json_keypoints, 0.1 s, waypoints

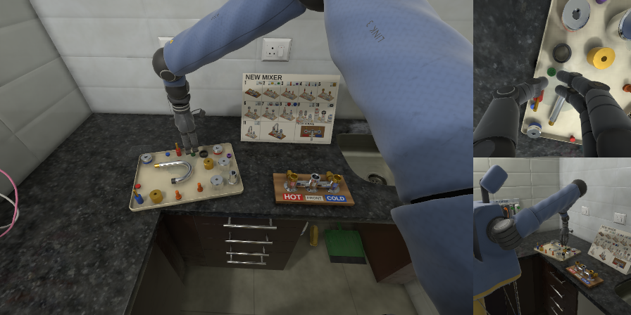R 799 122 57, 0 1 -100, -94 -33 0, 13, tips 0 -19 177, 15 17 178, -15 17 178. Base. Head -6 44. Camera 139 -10 619, 71 -7 -70, -10 -99 0
{"arm": {"points": [798.6, 120.6, 176.7, 814.1, 127.0, 56.8, 783.0, 116.0, 56.7], "thumb": [0.0, -18.6, 176.8], "index": [15.2, 17.1, 178.4], "middle": [-15.2, 16.7, 177.9]}, "base": [0.0, 0.0, 0.000], "head": [-0.102, 0.766]}

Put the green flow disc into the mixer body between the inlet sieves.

{"arm": {"points": [798.7, 119.5, 157.7, 814.4, 125.8, 37.7, 783.0, 114.9, 37.6], "thumb": [0.0, -18.6, 176.9], "index": [15.2, 17.6, 177.6], "middle": [-15.2, 16.9, 177.9]}, "base": [0.0, -0.1, -0.001], "head": [-0.084, 0.768]}
